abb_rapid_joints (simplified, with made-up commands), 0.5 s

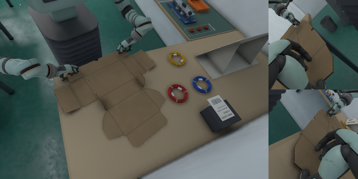R joints 17 45 -21 117 106 -84 -27, 362 -150 8, 1 17 -98, 3 98 17, 27, tips 14 11 91, 13 66 91, 5 37 63. L joints 15 29 -5 112 113 -114 -24, 372 174 9, 0 -17 -99, 3 98 -17, 27, tips 14 -12 91, 13 -66 92, 5 -36 63. Torso joints 227. Base. Camera 855 -199 628, -34 38 -86, 61 79 10
T_ROB_R: MoveAbsJ [17.4,45.1,-21.4,116.9,105.9,-83.8,-27.3], v10, fine, tool0;
T_ROB_R: g_MoveTo 27.3;
T_ROB_R: Set_thumb [14.1,11.3,91.1];
T_ROB_R: Set_index [13.3,65.6,91.4];
T_ROB_R: Set_middle [4.9,37.0,62.8];
T_ROB_L: MoveAbsJ [14.8,29.0,-4.8,112.3,113.1,-113.6,-24.0], v10, fine, tool0;
T_ROB_L: g_MoveTo 26.6;
T_ROB_L: Set_thumb [13.5,-11.9,91.3];
T_ROB_L: Set_index [13.1,-65.7,91.5];
T_ROB_L: Set_middle [5.3,-36.3,62.8];
Set_torso [226.5];
Set_base [0.0,0.0,0.0];

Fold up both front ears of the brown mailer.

T_ROB_R: MoveAbsJ [33.1,48.0,-33.5,123.4,100.0,-95.0,-0.3], v150, fine, tool0;
T_ROB_R: g_MoveTo 23.6;
T_ROB_R: Set_thumb [12.5,15.5,89.6];
T_ROB_R: Set_index [13.0,65.7,91.1];
T_ROB_R: Set_middle [5.4,36.9,62.8];
T_ROB_L: MoveAbsJ [25.7,35.9,-17.8,120.0,108.2,-118.3,-2.2], v150, fine, tool0;
T_ROB_L: g_MoveTo 24.1;
T_ROB_L: Set_thumb [13.3,-13.7,90.3];
T_ROB_L: Set_index [13.0,-66.3,91.3];
T_ROB_L: Set_middle [5.2,-36.3,62.7];
